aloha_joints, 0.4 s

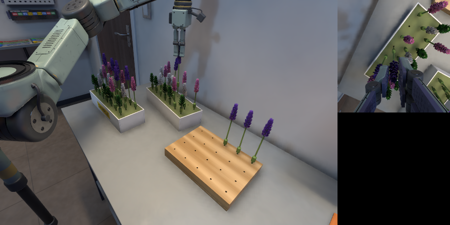R joints -49 116 78 71 68 109 30, 773 87 276, 0 0 -100, -86 -51 0, 14. Torso joints 612. Base. Camera 297 -447 461, 51 64 -56, 79 -61 2
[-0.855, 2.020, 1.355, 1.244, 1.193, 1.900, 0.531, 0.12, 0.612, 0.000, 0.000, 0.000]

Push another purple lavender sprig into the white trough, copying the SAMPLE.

[-0.872, 1.990, 1.366, 1.294, 1.206, 1.865, 0.511, 0.09, 0.612, 0.000, 0.000, 0.000]
